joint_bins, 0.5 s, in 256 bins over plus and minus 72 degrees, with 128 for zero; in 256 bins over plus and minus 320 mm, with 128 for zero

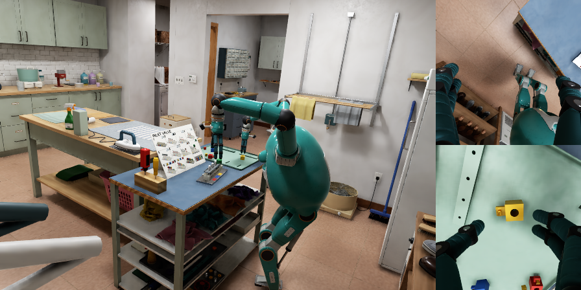R joints 69 125 -67 130 103 -62 -66, 310 -447 899, 1 -1 -100, -1 100 -1, 65, tips 0 -42 145, 12 40 146, -12 41 147. L joints 22 136 7 91 -45 95 -58, 397 426 1156, 0 0 -100, 35 -94 1, 126, tips 0 75 145, 12 -74 147, -12 -74 147. Torso joints 427. Base. Camera 197 1747 1597, 14 -95 -29, -98 -16 7

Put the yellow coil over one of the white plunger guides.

120 119 123 126 116 137 133 132 128 128 128 128 128 128 128 128 128 128 128 128 128 128 128 128 255 128 128 128 128 128 128 128 128 128 128 128 128 128
